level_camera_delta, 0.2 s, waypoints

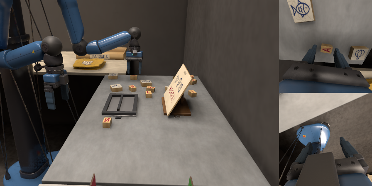R -327 376 892, 0 100 0, -22 0 -98, 94. L -28 388 1391, 0 100 0, -99 0 14, 58. Base. Camera 439, 0 35 94, 100 -1 0

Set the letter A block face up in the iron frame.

R500500500 L497508506 B500500500
